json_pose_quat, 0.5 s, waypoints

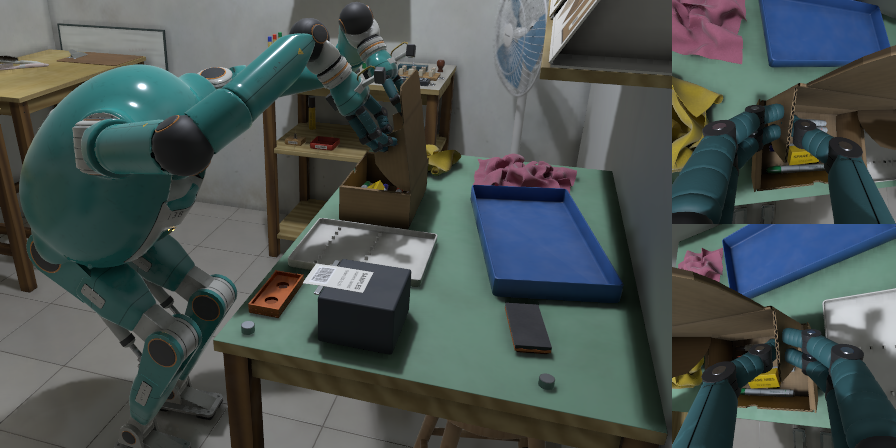R 641 -96 174, 58 22 -79, 1 -96 -27, 0, tips 0 -9 145, 12 6 145, -12 7 147. L 640 95 170, 57 -23 -79, -1 -96 27, 0, tips 0 6 146, 12 -7 146, -12 -9 146. Base. Camera 895 -1217 548, -27 86 -43, 95 30 1
{"right": {"position": [0.641, -0.096, 0.174], "rotation": [0.131, -0.944, 0.037, -0.299], "gripper": 0.000, "thumb": [0.000, -0.009, 0.145], "index": [0.012, 0.006, 0.145], "middle": [-0.012, 0.007, 0.147]}, "left": {"position": [0.640, 0.095, 0.170], "rotation": [0.133, 0.944, 0.038, 0.299], "gripper": 0.000, "thumb": [0.000, 0.006, 0.146], "index": [0.012, -0.007, 0.146], "middle": [-0.012, -0.009, 0.146]}, "base": [0.000, 0.000, 0.000]}

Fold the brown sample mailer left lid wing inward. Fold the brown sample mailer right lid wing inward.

{"right": {"position": [0.602, -0.098, 0.136], "rotation": [0.158, -0.903, 0.001, -0.399], "thumb": [0.000, 0.012, 0.134], "index": [0.012, -0.005, 0.141], "middle": [-0.012, -0.012, 0.137]}, "left": {"position": [0.600, 0.094, 0.131], "rotation": [0.160, 0.902, -0.002, 0.400], "thumb": [0.000, -0.015, 0.134], "index": [0.012, 0.006, 0.140], "middle": [-0.012, 0.008, 0.138]}}
